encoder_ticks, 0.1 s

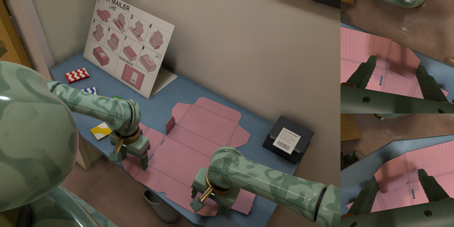R joints 98 37 -116 116 101 -74 100, 391 -134 37, 0 8 -100, -2 100 8, 72. L joints 70 39 -84 117 102 -104 111, 384 122 38, 0 -8 -100, -3 100 -8, 72. Torso joints 368. Base. Camera 49 -194 761, 58 34 -74, 53 -85 3
3158,2467,731,3371,3200,1208,3187,72,2849,2486,1097,3374,3209,870,3312,72,368,0,0,2048

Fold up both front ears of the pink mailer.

3174,2449,747,3375,3226,1208,3198,70,2873,2464,1101,3376,3236,867,3332,70,368,0,0,2048
